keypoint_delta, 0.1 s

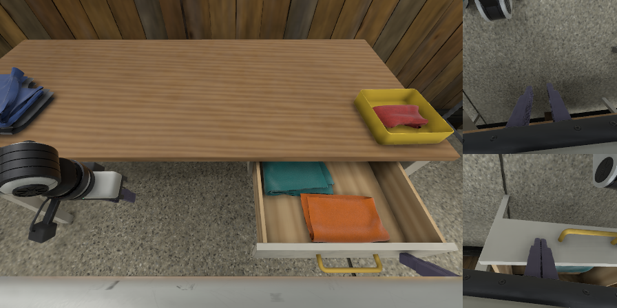R 433 548 71, -14 82 56, -99 -13 -5, 1. L -282 489 209, 0 97 25, -100 0 -1, 31. Base. Head 0 55. Camera 1251, 0 81 58, 100 0 0

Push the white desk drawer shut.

R499501524506499502496498502 L500500500
